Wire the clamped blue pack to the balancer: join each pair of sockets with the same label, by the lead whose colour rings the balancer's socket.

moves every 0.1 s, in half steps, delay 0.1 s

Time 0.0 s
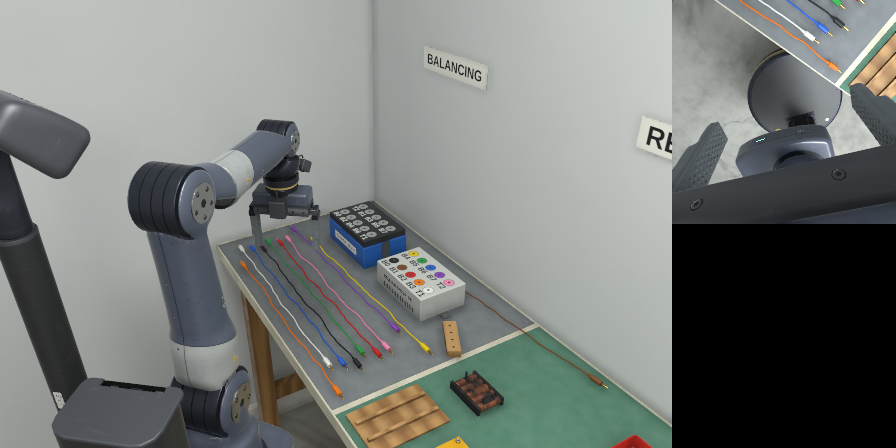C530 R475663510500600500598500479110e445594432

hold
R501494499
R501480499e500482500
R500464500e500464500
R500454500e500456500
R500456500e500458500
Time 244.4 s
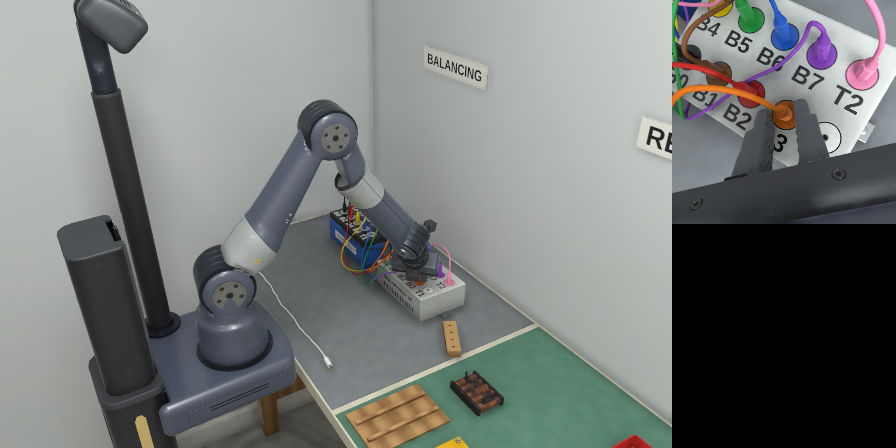C530 R550723563518582554595500469020e497603517

R494456487
R493416480
R492396482495498502500
R490402488488496504500
R477416487478494507500
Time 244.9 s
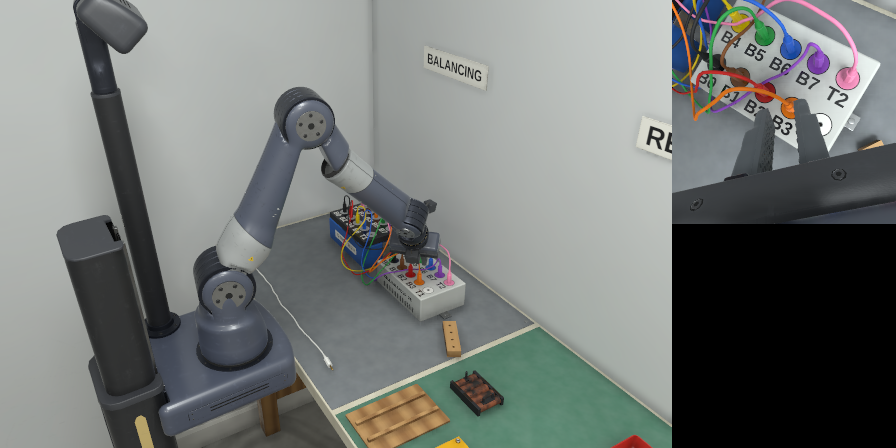C530 R549705560516584552595500470020e487595512

R460434480470492510500
R446458473466490510500
R437478469464490510503
R431494467463490507500
R433502468463490507500
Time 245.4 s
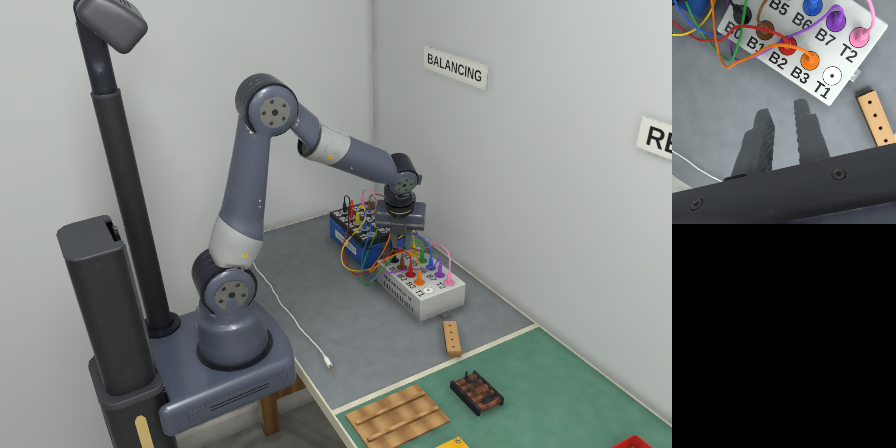C530 R538693554507595530597500477020e471588510

R436508467465490508500
R438516467465492508500
R439522468463492507500
R442526471464490505500
R449532472464490505500
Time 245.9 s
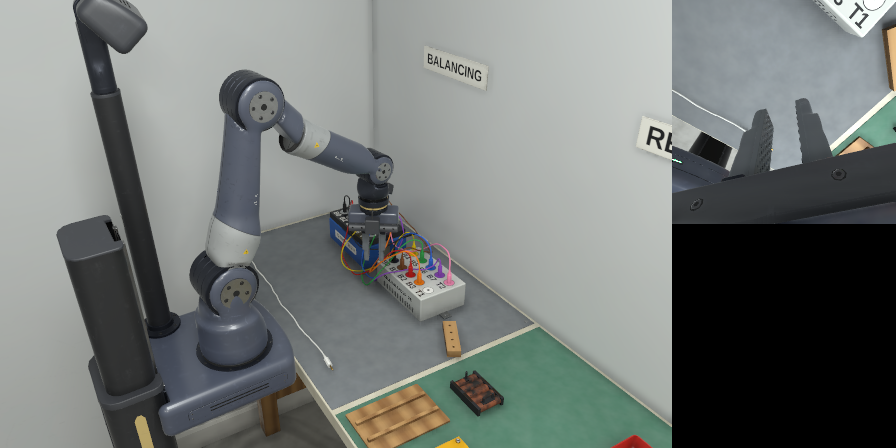C530 R519696545499600494599500486023e464586512

R451536472464490505500
R454540474464490503500
R458542475464490503500
R458546475464492503500
R462546477465492502500
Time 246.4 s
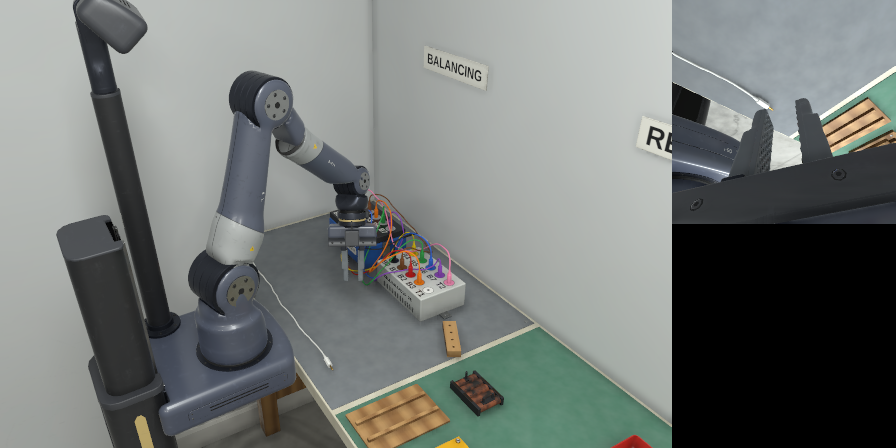C530 R507707538498592461600500495023e467589522

R462546477463490501500
R460548476463490501500
R458550475464492499500
R458550475466492500500
R462546477470492499500
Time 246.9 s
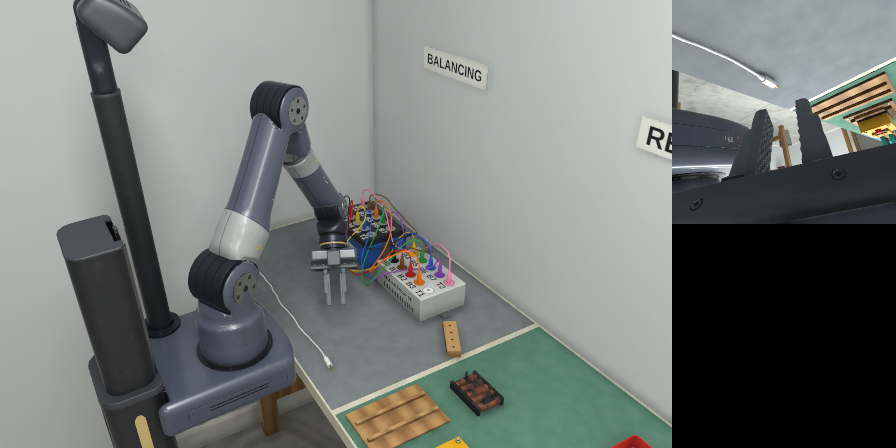C530 R496720532502573432600500503023e473599541

R467542481473492498500
R472536483479494498500
R477528487485496501500
R486514491491498501500
R495504496
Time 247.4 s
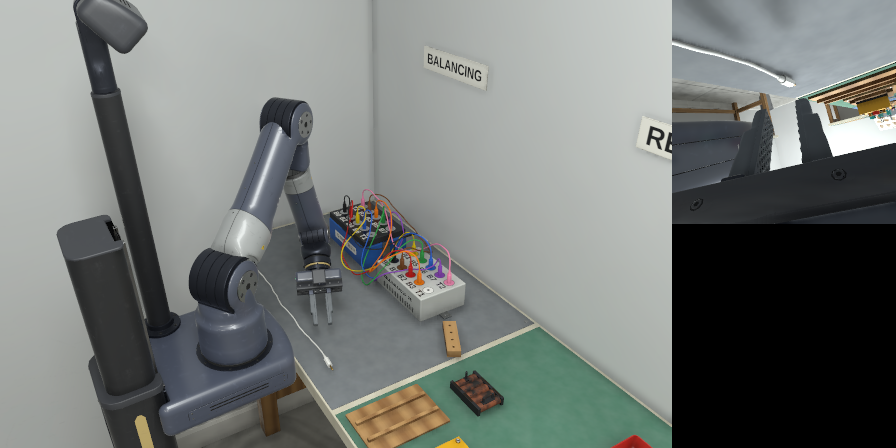C530 R488730528507558419600500509023e475613558

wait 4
R501500498
hold
hold
R505512464500506500500
R508526428500510500500
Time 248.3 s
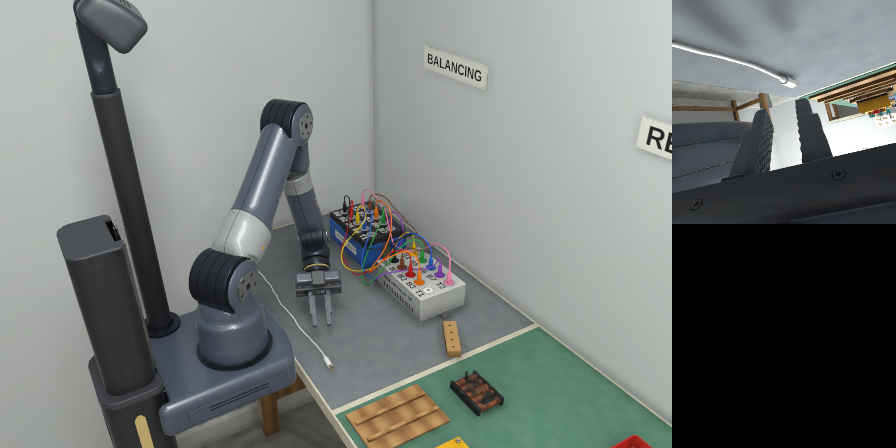C530 R489730528507557418600500509023e475614559

R510532418500512500500
R509530433501510498500
R506530455
R502530477500502500500
R499526491
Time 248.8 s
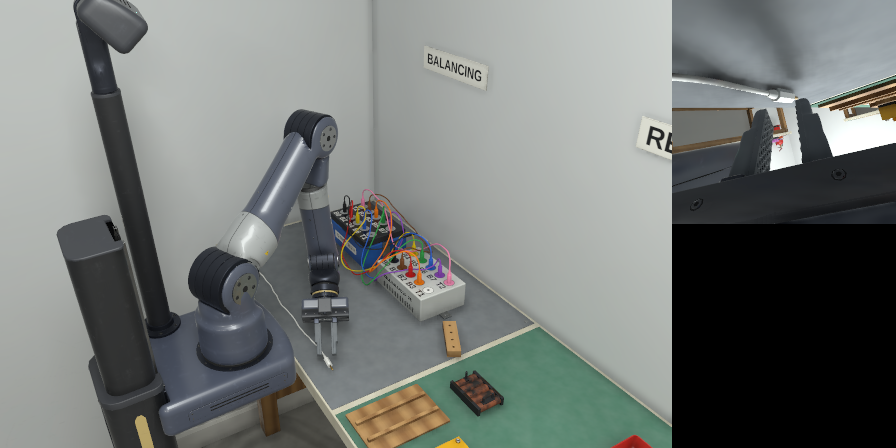C530 R491739511501557418600500501023e487620557

R500522496
R501512498
hold
hold
R501506498502500501477
R501504498
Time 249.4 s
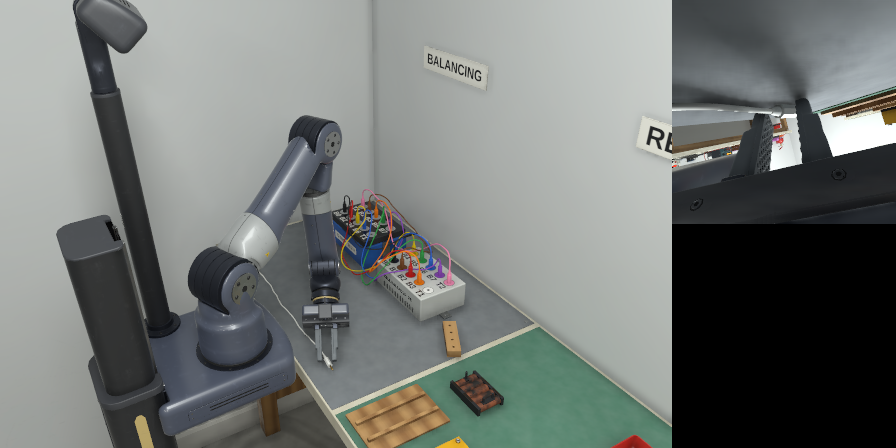C530 R491742510500556417600500500023e490624558

hold
hold
hold
hold
hold
R497482497
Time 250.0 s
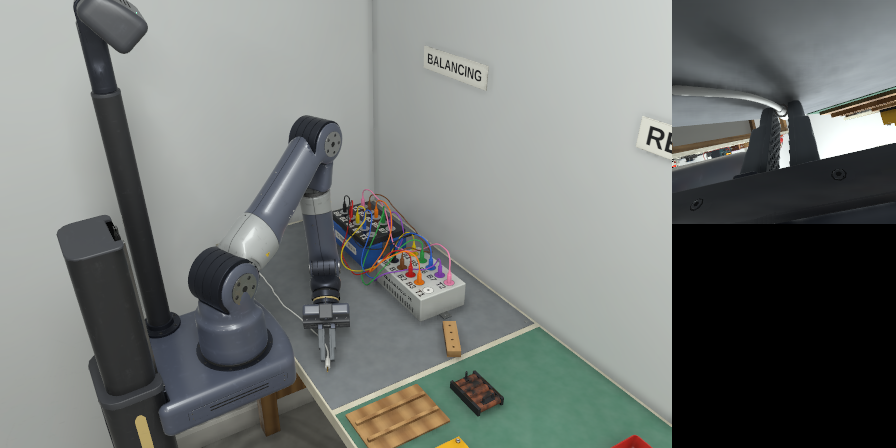C530 R491742511500556417600500500010e490624558

R498460499504500500500
R505434504515502499500
R514420509525506501500
R526422516532508500500
R539430526535508498500
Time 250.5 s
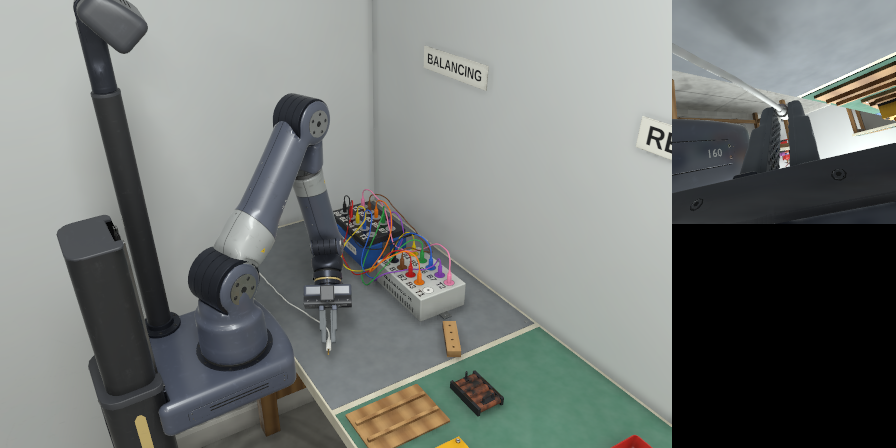C530 R493727512498568426600500498010e484608546

R548440531537508499500
R553446535537508497500
R553452535537506497500
R555454536538506495500
R555458536536508495500
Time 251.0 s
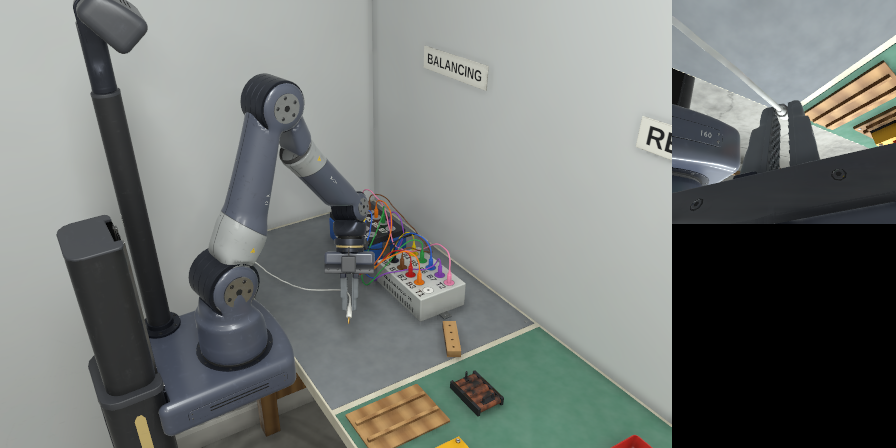C530 R506712521495589454600500491010e472591522

R555458536536508495500
R555456536538508495500
R555456536539508494500
R556458539537508493500
R558460539537508493500
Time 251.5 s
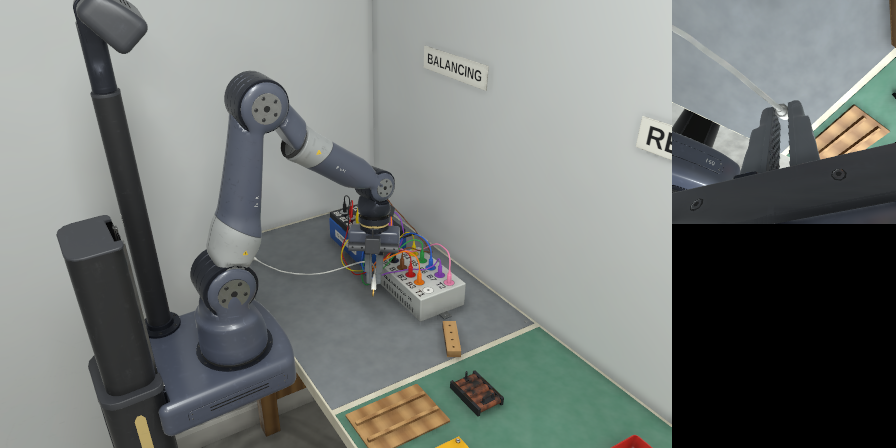C530 R521700531498599488599500483010e466586511

R560464540537508493500
R564468540537508493500
R568474541538506491500
R569480544538506491500
R571492544536508490500
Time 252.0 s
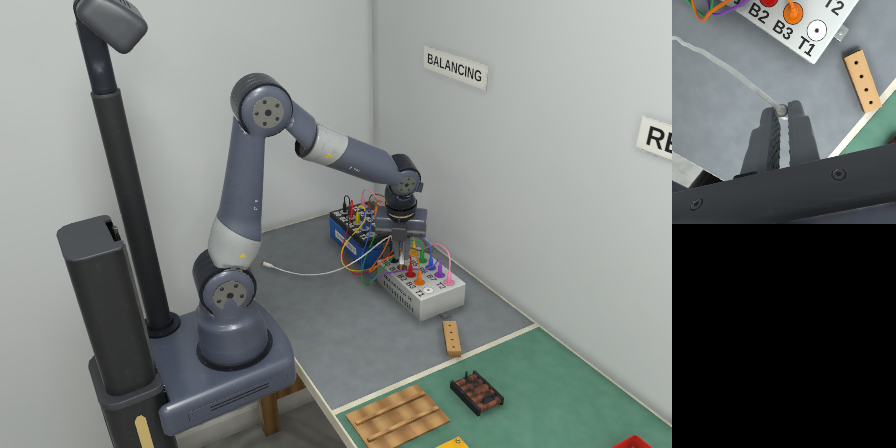C530 R538692543505597522597500477010e469587508

R573508545536508490500
R564538540538508489500
R549564529536508490500
R525578514523506492500
R507578505510504495500
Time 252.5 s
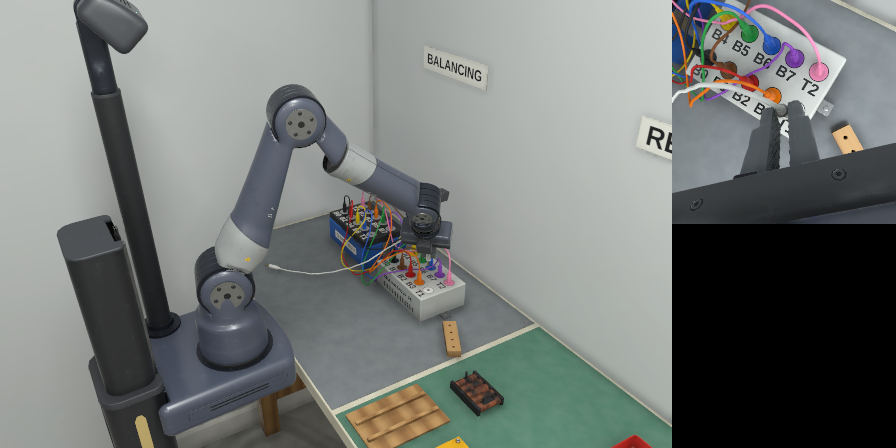C530 R555701553516585551595500470010e484593509

R497564501
R496546499
R496526499
hold
hold
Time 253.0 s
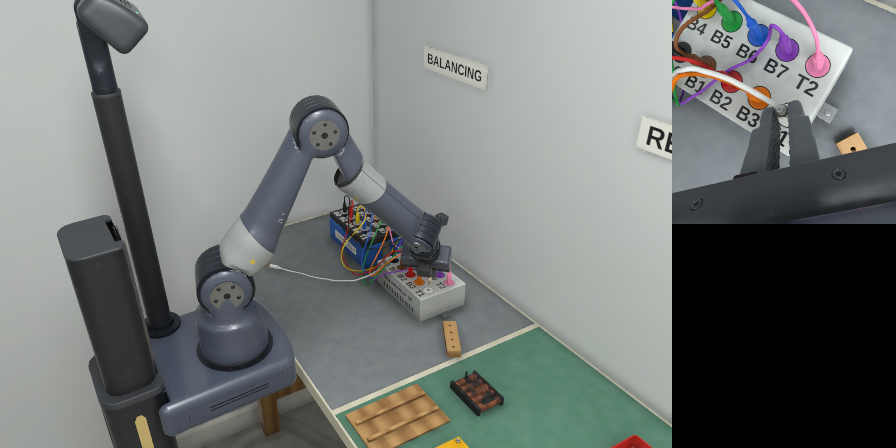C530 R555714553517583553595500469010e493599510

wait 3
R498498499
hold
hold
R497510501503500497500
R496520500
R496522499501500496500
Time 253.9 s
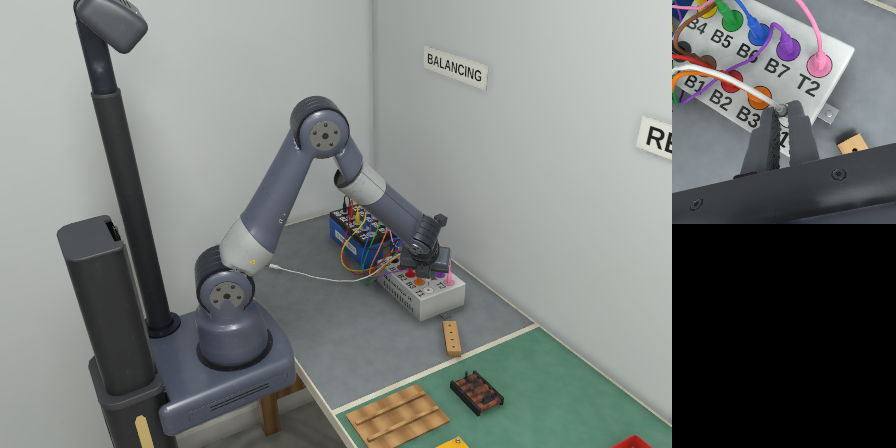C530 R555714554518583553595500469010e494599511

R498516499
R500512500
R498510499
R498506499
hold
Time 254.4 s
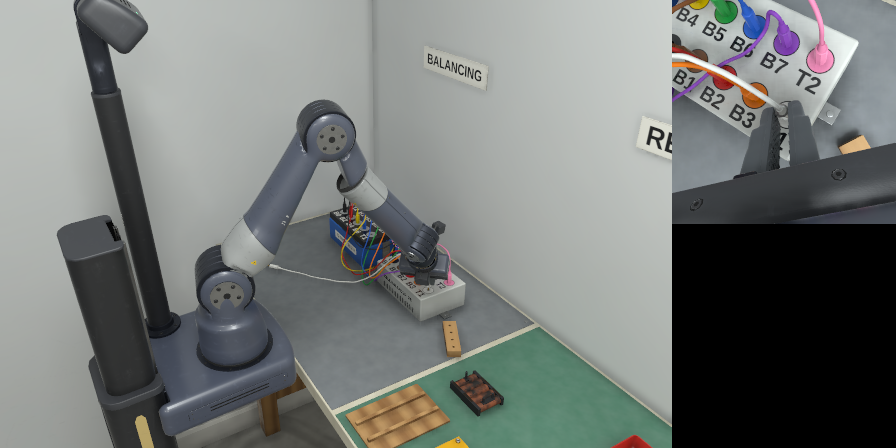C530 R554719554519582554595498469010e497601511

hold
R498508499
R498516499
R498522499497500501500
R498526499
R497530501495500502500
